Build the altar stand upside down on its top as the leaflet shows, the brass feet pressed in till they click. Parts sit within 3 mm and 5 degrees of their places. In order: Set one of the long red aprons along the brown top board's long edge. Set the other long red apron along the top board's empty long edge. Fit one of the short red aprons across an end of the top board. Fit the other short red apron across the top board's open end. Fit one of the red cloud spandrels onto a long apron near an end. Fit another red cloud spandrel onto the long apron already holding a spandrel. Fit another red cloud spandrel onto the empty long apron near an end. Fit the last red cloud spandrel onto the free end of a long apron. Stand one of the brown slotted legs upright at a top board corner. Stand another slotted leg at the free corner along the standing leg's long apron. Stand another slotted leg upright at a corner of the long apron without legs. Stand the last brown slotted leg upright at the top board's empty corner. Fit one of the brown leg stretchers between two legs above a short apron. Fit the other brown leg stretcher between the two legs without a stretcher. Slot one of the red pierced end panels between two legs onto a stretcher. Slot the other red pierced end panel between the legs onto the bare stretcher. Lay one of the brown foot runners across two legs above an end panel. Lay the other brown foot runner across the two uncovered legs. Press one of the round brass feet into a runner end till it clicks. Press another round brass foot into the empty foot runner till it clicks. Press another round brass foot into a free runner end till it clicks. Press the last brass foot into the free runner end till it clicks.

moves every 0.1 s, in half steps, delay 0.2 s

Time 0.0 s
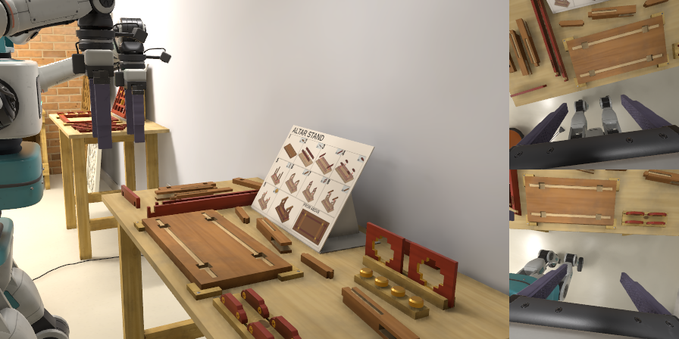C513 R426547496500600500537500407128e386498435 L423558576500600500537500407128e390506642

hold
R511508497500502498500 L494502515
R527520490502506492500 L484504539502498499500
R547532485501512486500 L475506566503494495500
R563544481502514482500 L465508588504494493500
R572548477503516480500 L460510601503494495500e436492589
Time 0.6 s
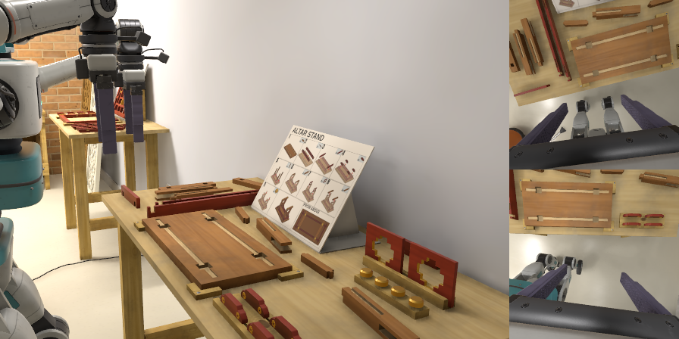C513 R432551494506600501532499405128e387503433 L420559584502600501539500408128e387507650

R574550475503516480500e508556485 L460512603505492495500e425484584
R574550475503516480500e492530490 L460510601505494495500e425498578
R574550475505516479500 L460510603505494495500e424514574
R565542479505514481500 L459510605505492495500e417520570
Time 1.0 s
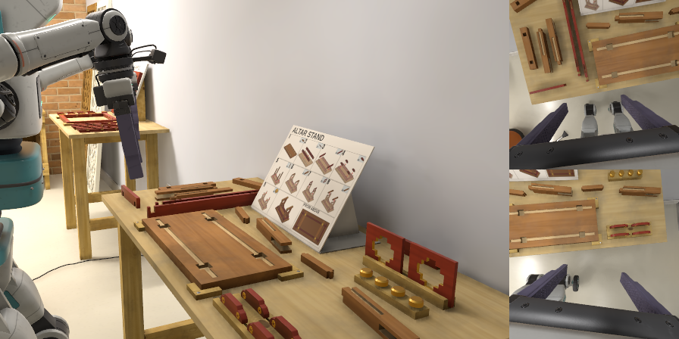C513 R448562488520598503520499402128e389515430 L411561607508600504543501410128e371506669

R548532483504512484500 L460510603505492495500e410522564
R530520489502508490500 L460510603505494495500
L460510603505494495500
R502500499 L460510601506494493500
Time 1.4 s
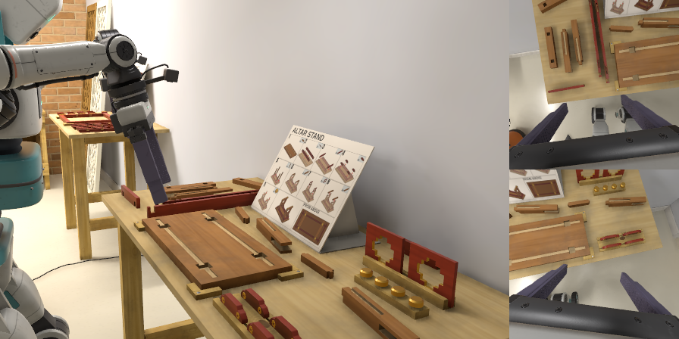C513 R459570485530595504512501401128e386513429 L402564630512599508548501412128e351512684

L460510601506492493500
L460510601505492495500
L460510603505494495500
L460510603506494493500
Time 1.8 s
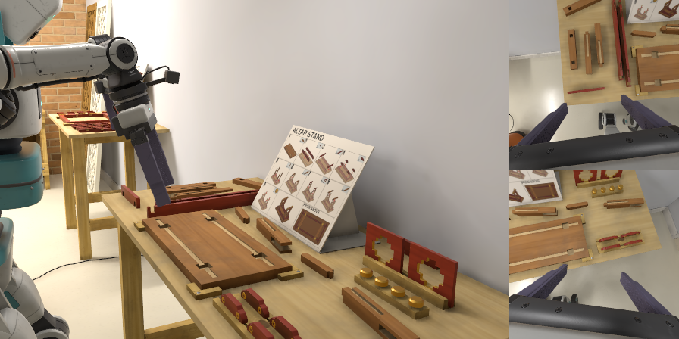C513 R459570485531595504511501401128e385513429 L393566652517598512552501415128e327520691

L460510601504492493500
L462508602504492493500
L460508603506494493500
L465508588506494493500
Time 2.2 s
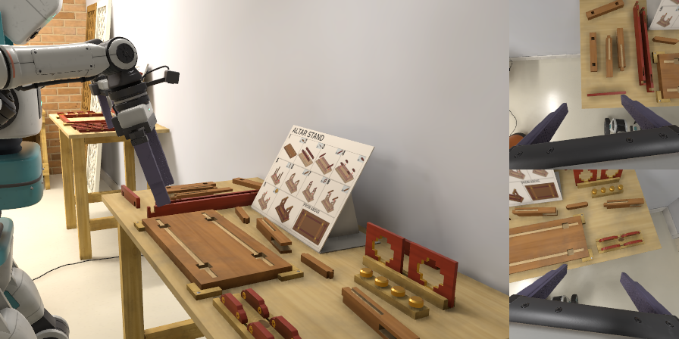C513 R459570485531595504511500401128e385513429 L384568675522596515556500417128e303528690

L473506567503494495500
L486504540
L494502515
hold
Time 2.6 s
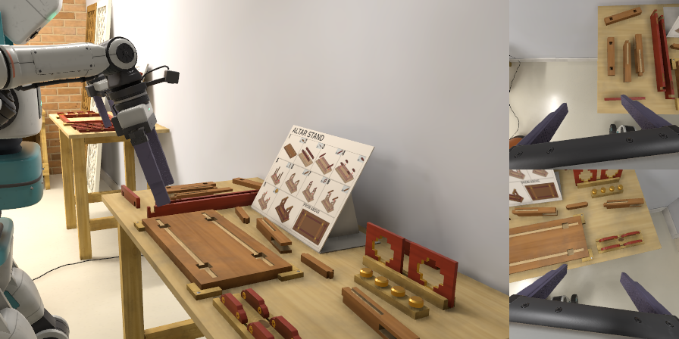C513 R459570485531595504511500401128e385513429 L378569690525595517559499419128e291531686

hold
hold
hold
B498500495
B493500484
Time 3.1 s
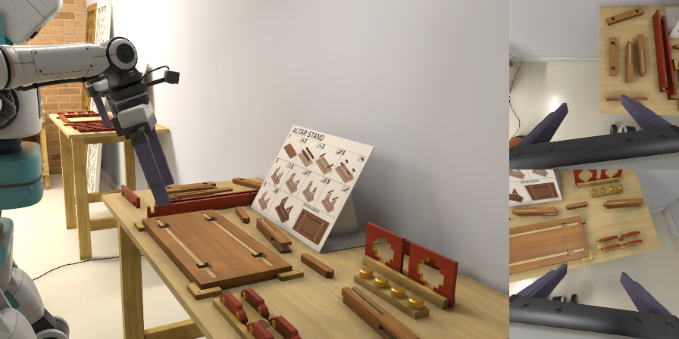C513 R459570485531595504511500401128e386513429 L378570691525595518559500419128e291531686

B487500469
R497498497 L500498498 B482501454
B477501442
R498500498 L502500500 B474502435
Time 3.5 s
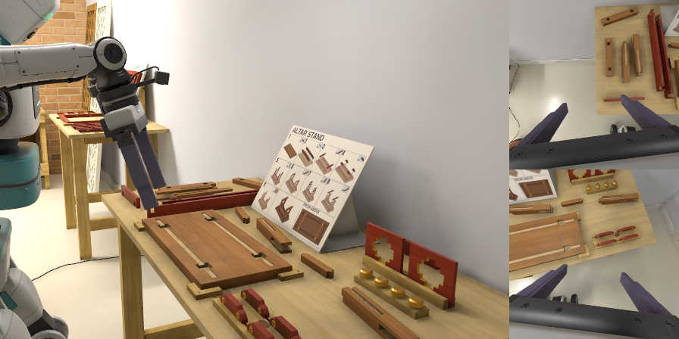C513 R451570475531595502505500400128e369513423 L384570686526595516554500416128e298531687

R498500498 B472502432
B472502432
L500500500 B474501436
B478501445
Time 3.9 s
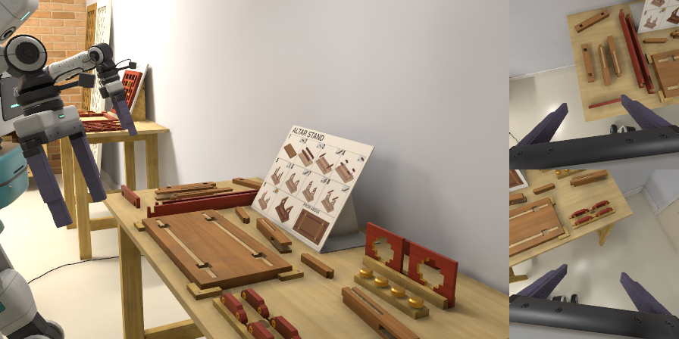C513 R421570450531595496485500401128e330512416 L398570670528595511536500407128e315531688

L500500500 B483501456
R502500502 B488501470
L500502502 B495500485
R502500502 L498502502 B502500493
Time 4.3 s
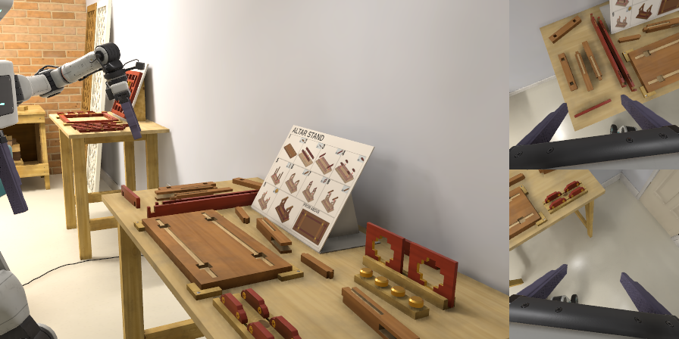C513 R394569434530595491469501405128e302512415 L407569655530595506521500402128e327530687

L500502502 B511500487
B520499473
R502502498 L503500497 B529499459
B536498448
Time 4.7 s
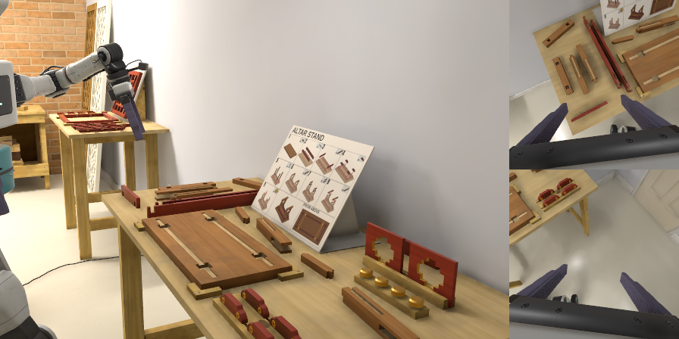C513 R392569431529595489465500406128e301513415 L413570651530595505516500401128e337531686

L504500499 B542498439
R499502498 B546497432
L501500497 B549497428
B550496427
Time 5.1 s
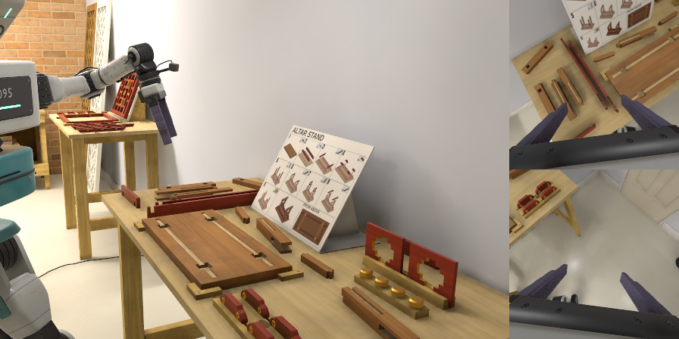C513 R387569416527595485450500413128e294512416 L446569629531595500500500400128e379531675

B550496428
B547497431
B543498437
R498498501 B538498445
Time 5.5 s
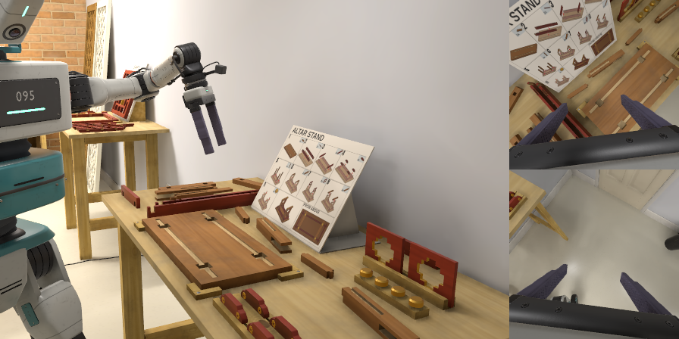C513 R377570397523595479432500427128e286512418 L482570592529595493477500403128e427530652

B531498455
L499500501 B522499467
R499500501 B513500480
R500498503 L499498504
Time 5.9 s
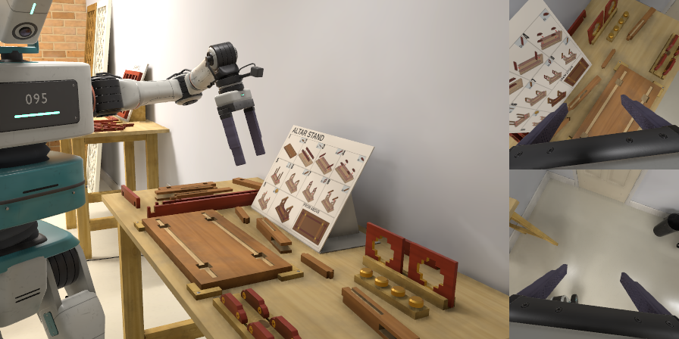C513 R368570386519595476421500439128e281512421 L502570562528595489462500407128e454530632

R501498501 L499498504 B501500504
B502500513
B504500521
B506500528
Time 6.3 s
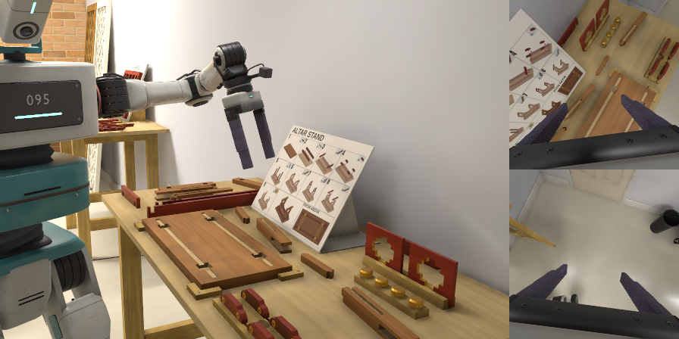C513 R368569384519595476420500440128e283513419 L504569559528595488461500408128e455531632

R501500501 L500502503 B508500535
R503500500 B509501542
B510501549
B511500556
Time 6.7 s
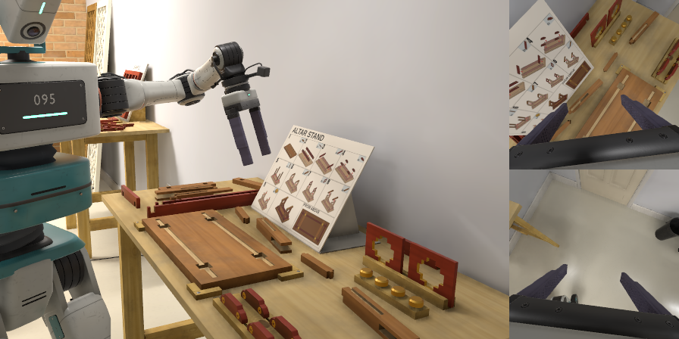C513 R384569384521595477426500432128e298513409 L502570571529595491470500405128e445531640

B512500561
B513501566
R501500502 L501500502 B513501570
B514501574
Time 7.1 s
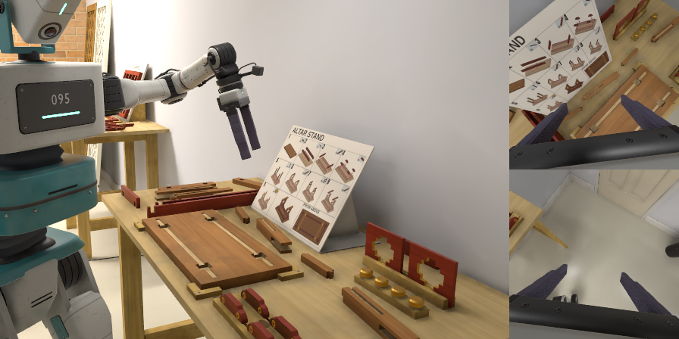C513 R413570387525595482439500420128e326513396 L497570592530595496487500401128e428531650

R501500502 B515501577
B516501579
L500500500 B516501581
L498500501 B515501581
